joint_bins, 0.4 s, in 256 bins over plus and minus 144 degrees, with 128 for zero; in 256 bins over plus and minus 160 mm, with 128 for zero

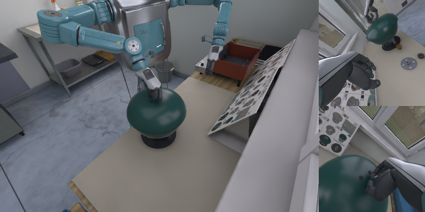R joints 106 56 -117 114 51 -57 77, 506 -259 1042, 0 0 -100, 100 -5 0, 0, tips 17 35 107, 19 55 108, 6 45 63. L joints 95 49 -113 105 86 -25 -2, 480 140 1002, 5 -9 -99, -54 84 -10, 30, tips 15 -24 125, 24 -69 126, 6 -69 125. Torso joints 399. Base. Camera 947 -547 1492, -60 42 -68, 61 79 -5

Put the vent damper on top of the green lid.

128 128 128 128 128 128 128 36 128 122 128 127 137 127 128 127 135 128 128 128 128 128 128 128 79 128 128 128 128 128 128 128 128 128 128 128 128 128
